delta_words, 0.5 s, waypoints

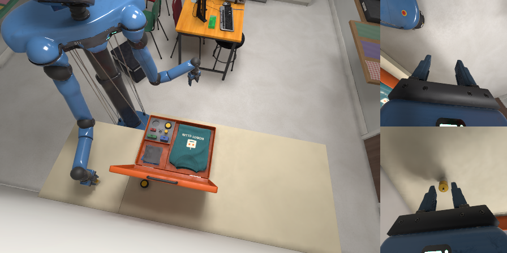R -572 1308 209, 0 100 0, 18 0 98, 38. L 94 1226 995, 0 100 0, 83 0 56, 60. Base. Camera 1377, 5 90 43, 100 -5 0

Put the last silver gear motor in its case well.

R down 23 tipaway 1 ccw 1 L right 0 tipaway 0 B500500500
